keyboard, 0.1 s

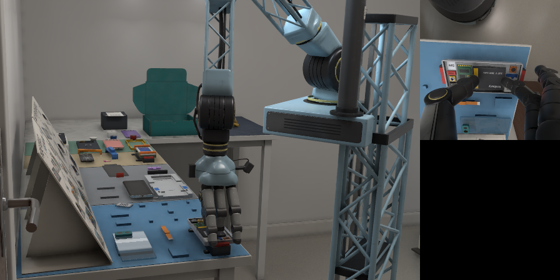R 21 481 1284, 0 100 -1, 30 0 -95, 44, tips 0 -34 176, 30 95 176, 0 33 178, -30 99 175. Base. Camera 1336, 1 21 98, 100 -3 0

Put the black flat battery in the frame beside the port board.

> f2 x15
